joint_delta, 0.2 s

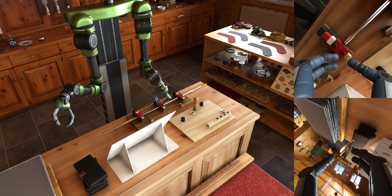R joints 50 -10 136 0 -38 -144, 434 -556 1146, 77 -32 -55, -9 80 -60, 41, tips 0 -30 145, 12 29 147, -12 29 147. L joints -25 -8 125 -36 -97 -125, 413 134 958, 0 0 -100, 76 65 0, 20, tips 0 19 130, 12 -18 130, -12 -18 130. Torso joints 690. Base. Camera 1503 -664 1967, -69 43 -58, 56 83 -6

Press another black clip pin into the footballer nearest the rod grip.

Rt500500501i500500501m500500501 L520510496505509484501t500500500i500500500m500500500 B500500500
